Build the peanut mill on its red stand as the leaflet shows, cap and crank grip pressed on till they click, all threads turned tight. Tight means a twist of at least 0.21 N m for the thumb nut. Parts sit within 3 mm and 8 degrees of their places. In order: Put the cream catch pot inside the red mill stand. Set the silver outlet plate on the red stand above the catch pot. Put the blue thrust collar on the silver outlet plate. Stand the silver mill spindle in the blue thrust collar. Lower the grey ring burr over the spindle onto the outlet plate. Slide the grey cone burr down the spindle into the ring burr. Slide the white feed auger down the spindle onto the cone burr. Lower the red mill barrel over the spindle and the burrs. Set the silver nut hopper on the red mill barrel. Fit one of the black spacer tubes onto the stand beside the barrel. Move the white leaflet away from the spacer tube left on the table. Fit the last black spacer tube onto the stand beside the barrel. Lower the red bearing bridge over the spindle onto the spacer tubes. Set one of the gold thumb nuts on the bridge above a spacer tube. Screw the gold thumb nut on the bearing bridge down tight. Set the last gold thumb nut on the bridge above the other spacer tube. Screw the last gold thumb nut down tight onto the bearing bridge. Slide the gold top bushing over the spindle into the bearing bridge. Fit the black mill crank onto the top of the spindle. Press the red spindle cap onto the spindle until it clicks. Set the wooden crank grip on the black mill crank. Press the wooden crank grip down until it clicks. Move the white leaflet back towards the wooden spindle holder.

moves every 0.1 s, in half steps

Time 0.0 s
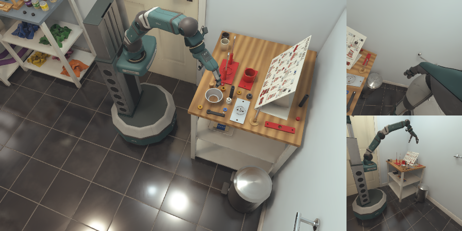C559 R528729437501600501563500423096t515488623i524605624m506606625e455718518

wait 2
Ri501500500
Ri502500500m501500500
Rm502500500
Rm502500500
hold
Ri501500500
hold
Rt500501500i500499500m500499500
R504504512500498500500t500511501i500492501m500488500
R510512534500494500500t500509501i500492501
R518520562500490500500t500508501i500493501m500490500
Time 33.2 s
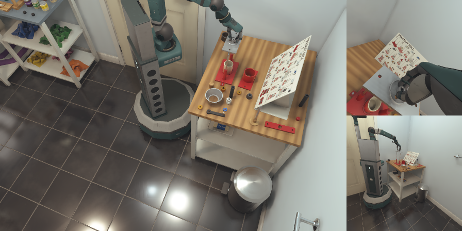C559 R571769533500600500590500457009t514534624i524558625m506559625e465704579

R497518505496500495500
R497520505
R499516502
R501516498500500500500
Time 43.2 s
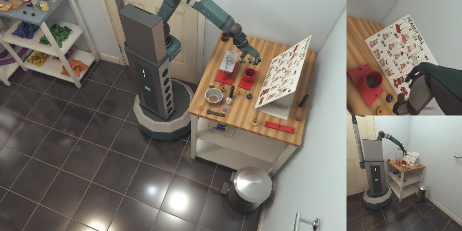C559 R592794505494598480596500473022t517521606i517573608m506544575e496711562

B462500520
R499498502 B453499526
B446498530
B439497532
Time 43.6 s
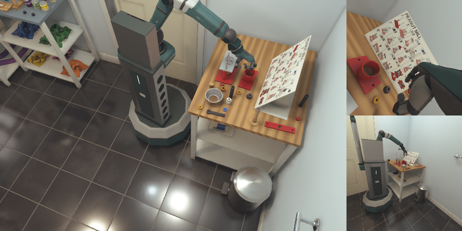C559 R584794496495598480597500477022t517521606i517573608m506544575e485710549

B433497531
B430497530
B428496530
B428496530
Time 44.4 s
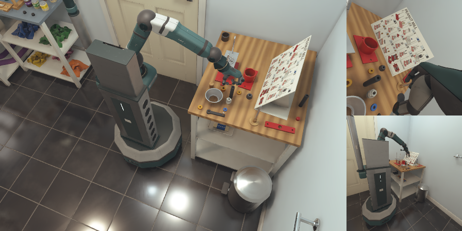C559 R564794469498598479600500492022t517521606i517573608m506544575e459710506

B454497515
B463498510
B474498505
B484498501
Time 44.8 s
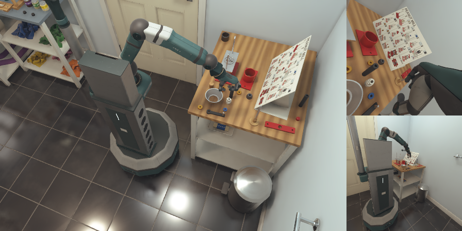C559 R559794460499598479600500497022t517521606i517573608m506544575e452710493

hold
hold
hold
hold
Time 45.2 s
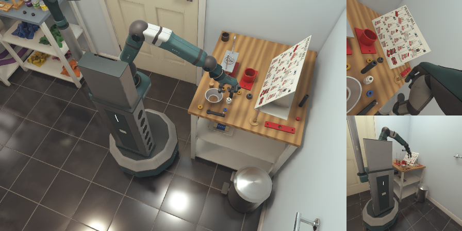C559 R559794458499598479600500496022t517521606i517573608m506544575e452710492

R500500497
hold
hold
hold
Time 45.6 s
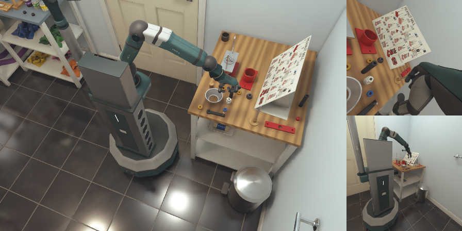C559 R559794459499598479600500496022t517521606i517573608m506544575e452711492

hold
R503520502 B500500500
R505542506500498500500
R505566506
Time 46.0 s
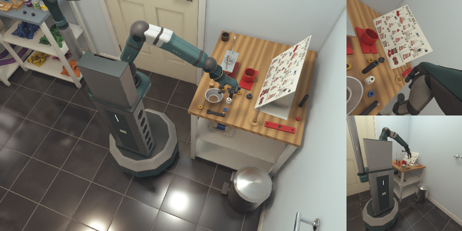C559 R560798459499598479600500497022t517521606i517573608m506544575e453711491

R504580505
R502594504
R502596501
R500594500
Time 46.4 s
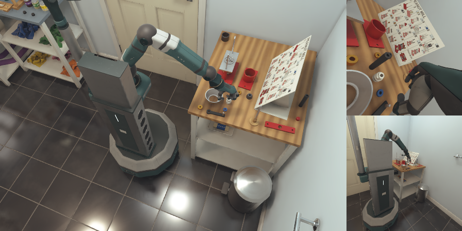C559 R560816460499598479600500497022t517521606i517573608m506544575e461715489

R500586500
R500570500
R499554502
R499532502
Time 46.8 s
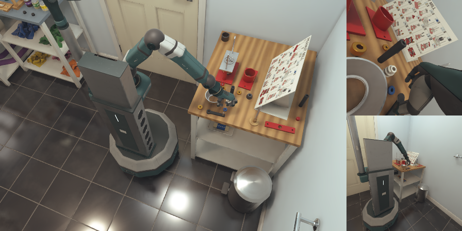C559 R560831460499598479600500497022t517521606i517573608m506544575e468720487

R500518500
R500510500
R500506500
hold
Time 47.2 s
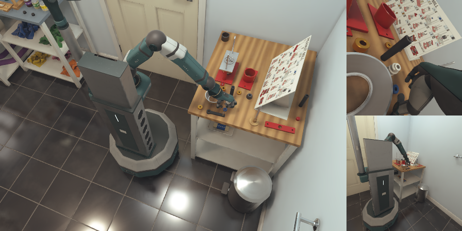C559 R560834460499598479600500497022t517521606i517573608m506544575e470722487

hold
R500516503
R499530504
R500534503
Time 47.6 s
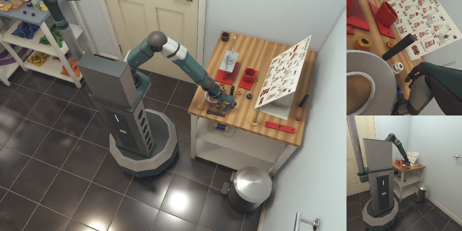C559 R560837460499598479600500497022t517521606i517573608m506544575e471723486

R499526502
R500520500
R500514500
R500508500
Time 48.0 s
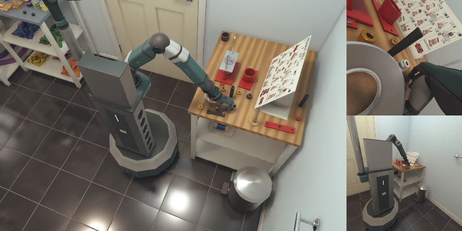C559 R560841460499598479600500497022t517521606i517573608m506544575e473725486

hold
hold
Rt500505500i500495500
hold
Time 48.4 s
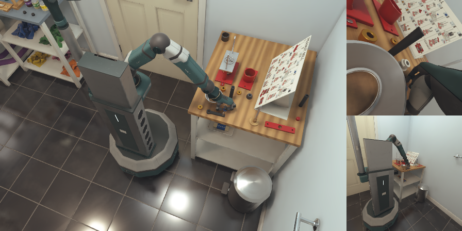C559 R560842460500598479600500497019t517523606i517570607m506544575e474725486

hold
Ri501495500
Rt501501500
Rt500497500i500496500
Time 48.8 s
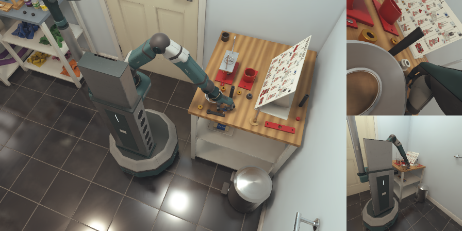C559 R560842460499598479600500497013t517527606i518565607m506544575e474725486

Rt500496500i500496500
Ri500496501
Ri501496501
Ri501496500
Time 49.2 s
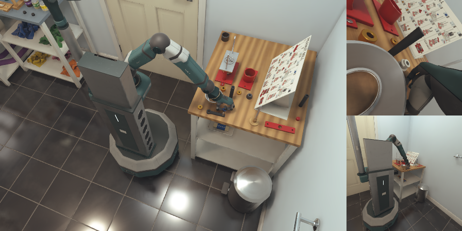C559 R560841460499598479600500497015t517523606i518561608m506544575e474725486

Ri501495500
R500502500i500495500
hold
Rt500502500i500500499m500500499
Rt500505499i500499499m500500497
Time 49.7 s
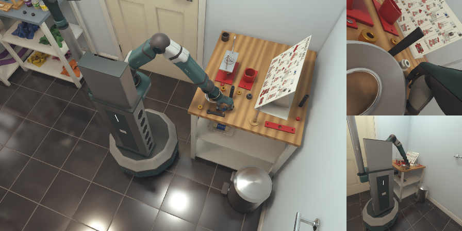C559 R560842460499598479600500497013t517523606i519558607m506544574e474725486

Rt500504499
Rt500504499i500497499m500500497
Rt500502499m500500497
Rm500500497
